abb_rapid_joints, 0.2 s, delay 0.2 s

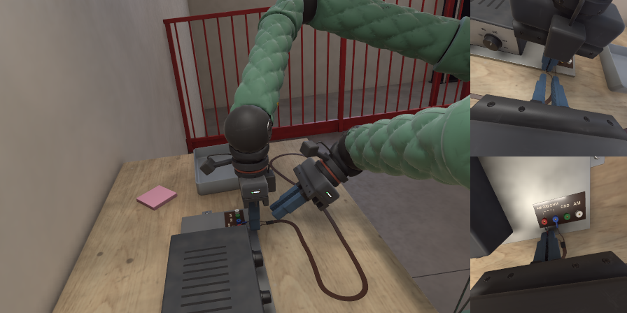R joints -63 143 55 107 -74 64 67, 763 -150 27, 3 4 -100, -12 -99 -4, 2. L joints 108 12 -114 119 -140 79 114, 711 -149 46, 81 -10 -58, -12 -99 0, 12. Torso joints 537. Camera 874 383 456, -14 -88 -44, -97 21 -11
T_ROB_R: MoveAbsJ [-62.6,143.5,54.5,106.8,-74.3,64.3,67.5], vmax, fine, tool0;
T_ROB_R: g_MoveTo 2.0;
T_ROB_L: MoveAbsJ [107.7,12.1,-114.3,118.8,-140.5,78.9,114.0], vmax, fine, tool0;
T_ROB_L: g_MoveTo 12.0;
Set_torso [537.4];

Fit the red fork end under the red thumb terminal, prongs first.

T_ROB_R: MoveAbsJ [-63.3,143.5,55.1,105.8,-74.7,64.5,66.5], vmax, fine, tool0;
T_ROB_R: g_MoveTo 0.0;
T_ROB_L: MoveAbsJ [107.7,12.1,-114.4,118.8,-140.5,78.9,114.1], vmax, fine, tool0;
